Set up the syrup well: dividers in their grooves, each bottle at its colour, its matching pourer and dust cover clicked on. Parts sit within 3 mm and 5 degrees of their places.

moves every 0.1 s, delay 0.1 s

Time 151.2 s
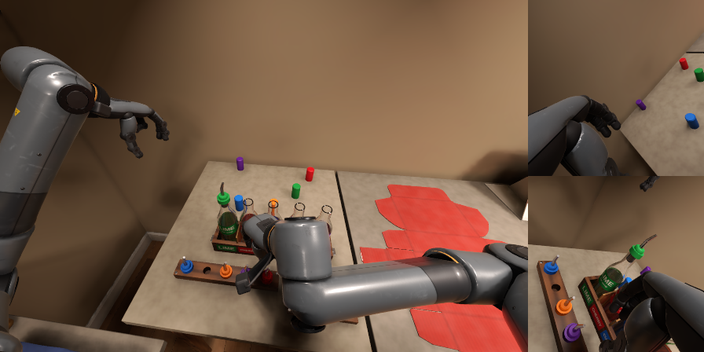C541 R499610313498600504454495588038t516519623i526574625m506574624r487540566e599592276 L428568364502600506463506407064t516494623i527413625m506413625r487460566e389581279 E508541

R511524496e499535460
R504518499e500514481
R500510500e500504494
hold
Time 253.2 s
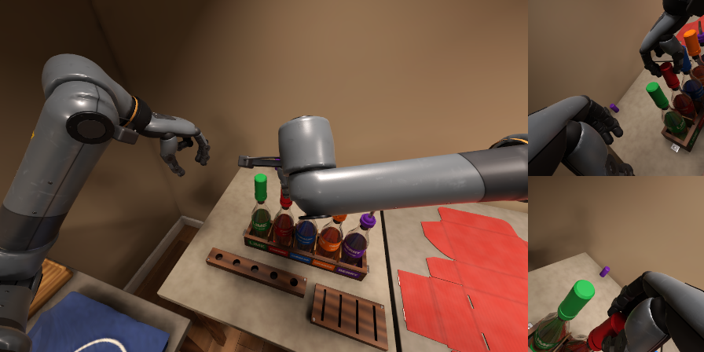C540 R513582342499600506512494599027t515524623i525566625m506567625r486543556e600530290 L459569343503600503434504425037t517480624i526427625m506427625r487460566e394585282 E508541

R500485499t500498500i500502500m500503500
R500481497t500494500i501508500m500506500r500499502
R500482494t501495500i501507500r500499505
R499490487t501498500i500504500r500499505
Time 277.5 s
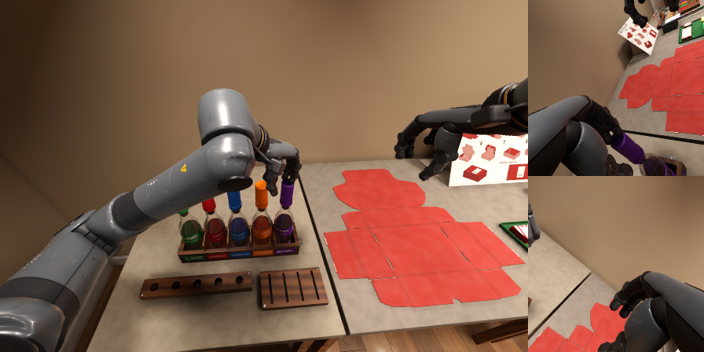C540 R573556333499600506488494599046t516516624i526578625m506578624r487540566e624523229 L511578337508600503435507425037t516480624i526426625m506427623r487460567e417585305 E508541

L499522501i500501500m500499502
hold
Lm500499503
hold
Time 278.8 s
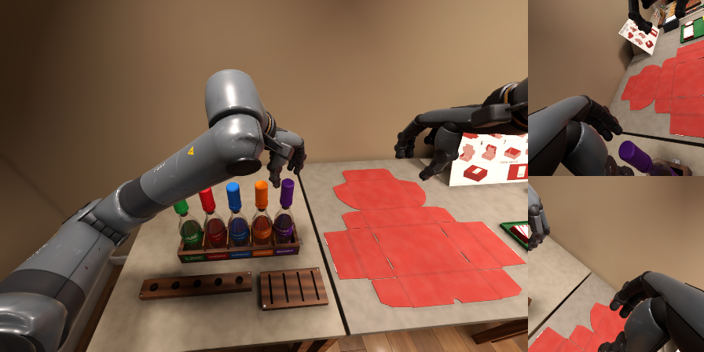C540 R573556332499600506488494599046t516516624i526578625m506578624r487540566e624523229 L513573340505600503434505425046t516484624i526423625m506420626r487460567e422580309 E508541

L502507504m500501499
R499500500
hold
hold
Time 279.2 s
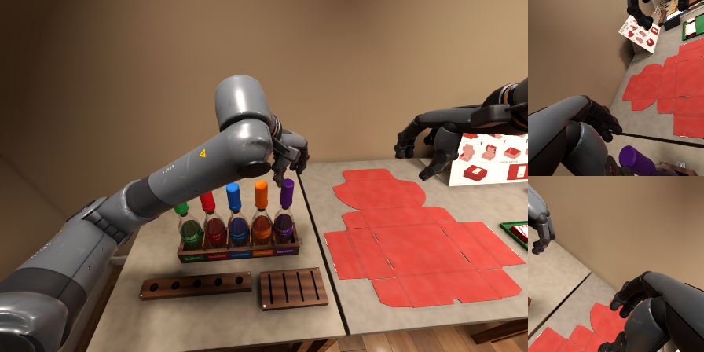C540 R573556332499600506488494599046t516516624i526578625m506578624r487540566e624523228 L515575342504600504434506425045t516484624i526423625m506422625r487460567e423580309 E508541

hold
hold
hold
L500508498
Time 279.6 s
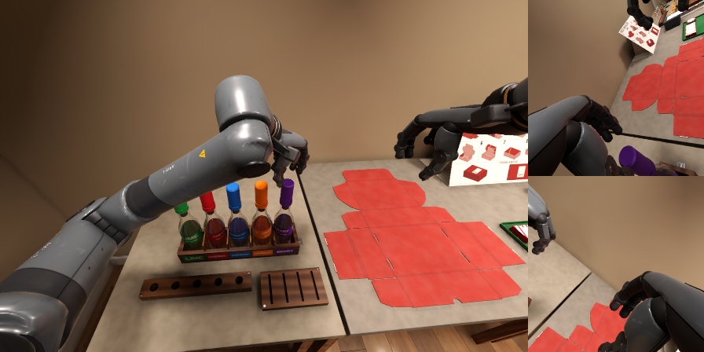C540 R573556332499600506488494599046t516516624i526578625m506578624r487540566e624523229 L515575342504600504434506425045t516484624i526423625m506422624r487460567e423580309 E508541

L500517497
L500523498
L500527500
L500529500
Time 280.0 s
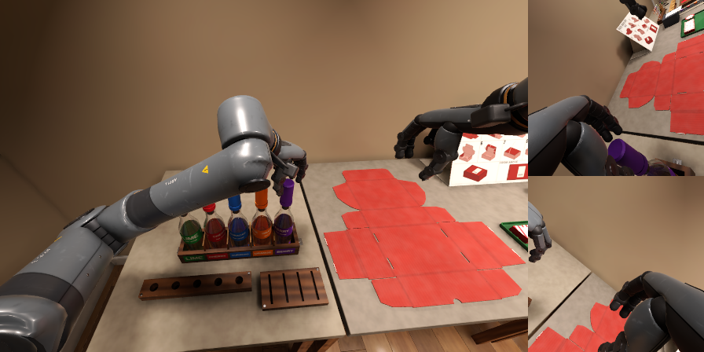C540 R573556332499600506488494599046t516516624i526578625m506578624r487540566e624523229 L515584341504600504434506425045t516484624i526423625m506422624r487460567e420584306 E508541

L499528500
L499523500
L500517500
L500510500
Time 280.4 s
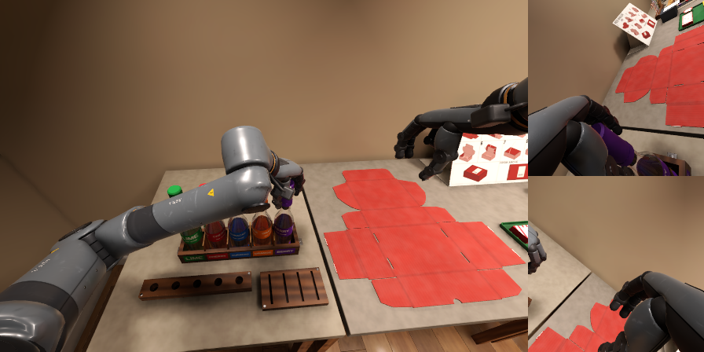C540 R573556332499600506488494599046t516516624i526578625m506578624r487540566e624523229 L515594341504600504434506425045t516484624i526423625m506422624r487460567e418589302 E508541

hold
hold
Lt500497500i500504500m500503500
Lt500495500i499506500m500505500
Lt500495500i499506500m500505500
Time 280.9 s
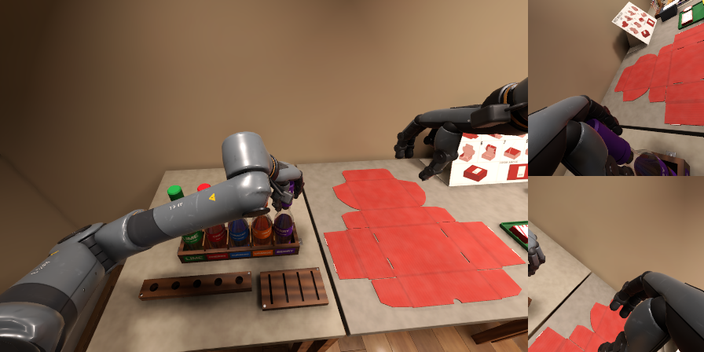C540 R573556332499600506488494599046t516516624i526578625m506578624r487540566e624523229 L515595341504600504434506425040t516482624i526426625m506425624r487460567e417589301 E508541

Lt500495500i499507500m500505500
Lt500496500i499507500m500505500
Lt500496500i499507500m500505500
Lt500495500i500501499m500505500
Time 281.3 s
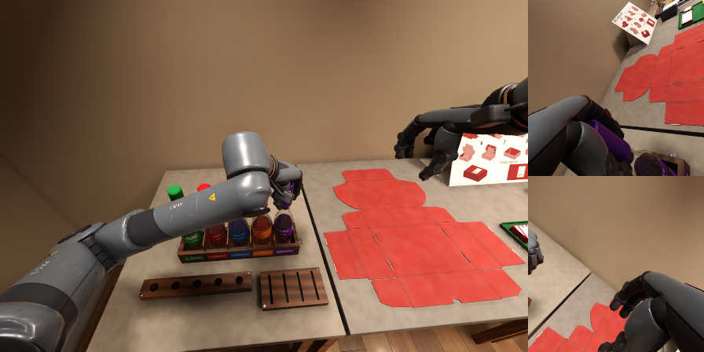C540 R573556332499600506488494599046t516516624i526578625m506578624r487540566e624523229 L515595341504600504434506425030t516478624i525432625m506431625r487460567e417589301 E508541

Lt501500500m500505500
Lt501495499i499506499m500502500
Lt501485497i499512498m500505498r500500498
Lt502479494i499513497m500508496r500500497
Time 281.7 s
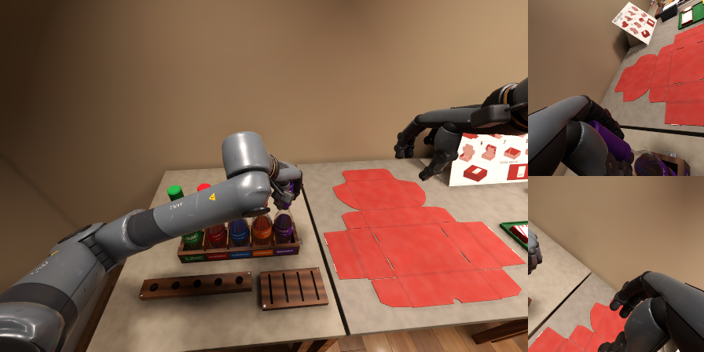C540 R573556332499600506488494599046t516516624i526578625m506578624r487540566e624523229 L515595341504600504434506425026t517477624i525434625m506433625r487460566e418589301 E508541

Lr500500497
Lt502480495i499513497m500508497r500500497
Lr500500497
Lr500500497
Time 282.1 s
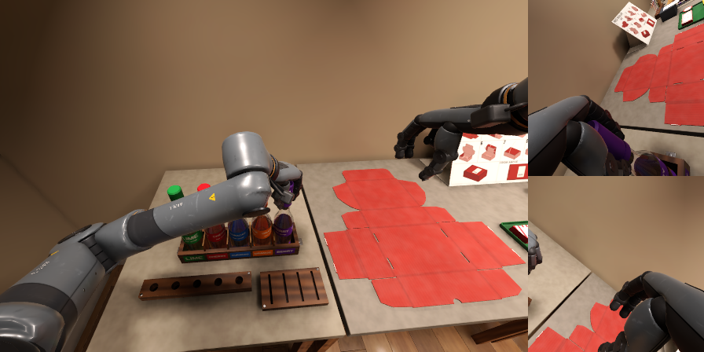C540 R573556332499600506488494599046t516516624i526578625m506578624r487540566e624523229 L515595341504600504434506425025t516476624i525434625m506434624r487460562e417589301 E508541

hold
L500498500r500500497
L501496499
L501495498
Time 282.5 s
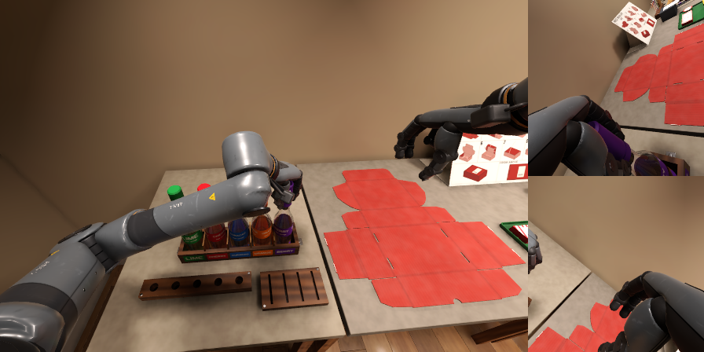C540 R573556332499600506488494599046t516516624i526578625m506578624r487540566e624523228 L515595341504600504434506425025t516476624i525435626m506434624r487460559e418589301 E508541

L502495498t503477493i499514495m500509496r500499499
Lt503474492i499515495m500511496
L500497499t504472491i499516494m500512495r500499499
Li499516495r500499499
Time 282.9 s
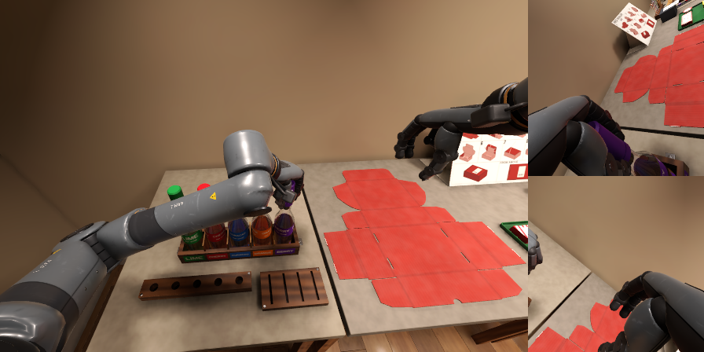C541 R573556332499600506488494599046t516516624i526578625m506578624r487540566e624523228 L515594340504600504434506425025t516476624i525435625m506434624r487459558e418589302 E508541

Lr500499499
Lr500499499
hold
hold
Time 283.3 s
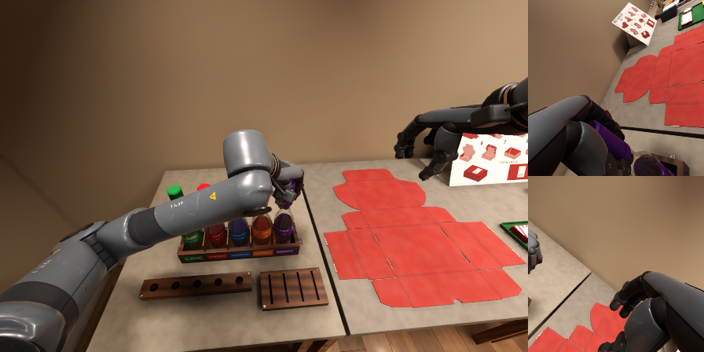C541 R573556332499600506488494599046t516516624i526578625m506578624r487540566e624523228 L515594340504600504434506425025t516476624i525435625m506434624r486457556e418589302 E508541

hold
hold
hold
L501500499
